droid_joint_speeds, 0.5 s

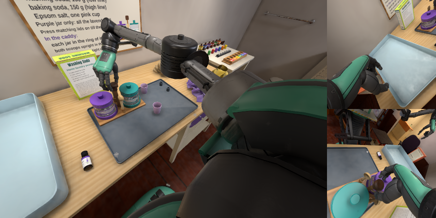R joints 97 24 -89 35 125 -103 -109, 584 -194 161, 0 1 -100, -56 83 1, 44, tips 15 17 124, 24 76 126, 7 77 125, -10 40 66, -22 39 59. L joints -6 75 46 120 89 -89 7, 408 387 298, -1 -1 -100, -97 26 1, 29, tips 15 -17 124, 15 -78 125, 6 -44 74, -10 -40 66, -22 -39 59. Torso joints 243. Base. Head -42 42. Camera 117 -54 494, 46 -50 -73, -66 -74 9

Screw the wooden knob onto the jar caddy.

[0.00, -0.01, 0.00, -0.01, 0.00, 0.00, 0.00, 0.54, 0.000, 0.000, 0.000, 0.000, 0.000, 0.000, 0.000, 0.000, 0.000, 0.000, 0.000, 0.000, 0.000, 0.000, 0.000, 0.00, 0.00, 0.00, -0.01, 0.00, 0.00, -0.01, 0.70, 0.000, 0.000, 0.000, 0.000, 0.000, 0.000, 0.000, 0.000, 0.000, 0.000, 0.000, 0.000, 0.000, 0.000, 0.000, 0.000, 0.000, 0.000, 0.000, 0.00, 0.00]
